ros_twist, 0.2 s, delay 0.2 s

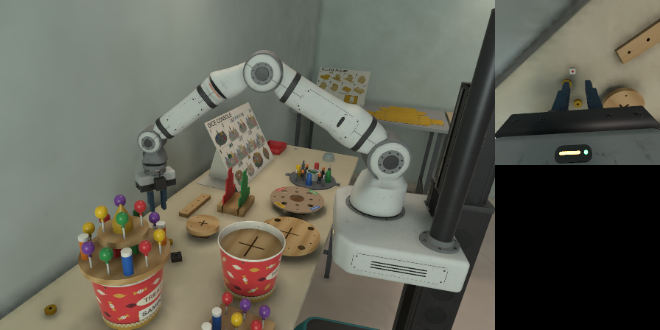R 708 83 84, -1 0 -100, -67 -74 1, 26. Base. Camera 235 964 642, 20 -90 -39, -97 -23 4

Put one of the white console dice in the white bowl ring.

twist: {linear: {x: -0.002, y: 0.001, z: -0.022}, angular: {x: 0.00, y: 0.00, z: 0.00}}
gripper: {position: 0.026}
cmd_vel: {linear: {x: 0.000, y: 0.000}, angular: {z: 0.00}}
